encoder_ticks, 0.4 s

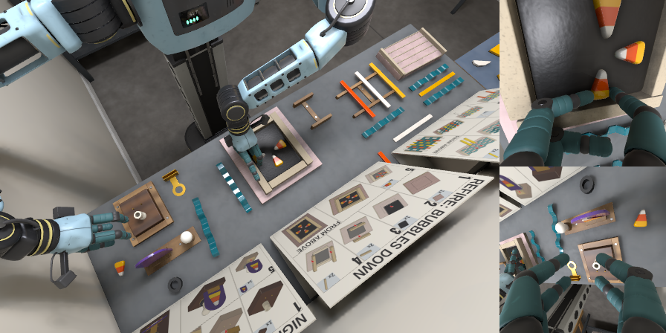R joints 107 92 -108 94 -69 82 -74, 419 -450 172, 10 37 -92, -26 -89 -38, 35, tips 19 -25 131, 19 26 132, -19 25 131, -19 -25 131. L joints 85 0 -113 98 -116 71 105, 383 -73 24, 28 -1 -96, 96 -2 28, 20, tips 18 42 132, 19 6 119, -19 21 85, -19 92 115. Torso joints 778. Base. Camera 616 -210 739, -27 16 -95, 55 84 -1
3266,3095,818,3117,1261,2983,1210,35,19,-25,131,19,26,132,-19,25,131,-19,-25,131,3020,2053,763,3168,732,2859,3245,20,18,42,132,19,6,119,-19,21,85,-19,92,115,778,0,0,2048

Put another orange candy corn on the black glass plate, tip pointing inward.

3266,3095,818,3117,1261,2983,1210,36,19,-25,131,19,26,131,-19,25,131,-19,-25,131,3020,2053,763,3168,732,2858,3245,28,18,51,131,19,7,119,-19,21,85,-19,92,115,778,0,0,2048
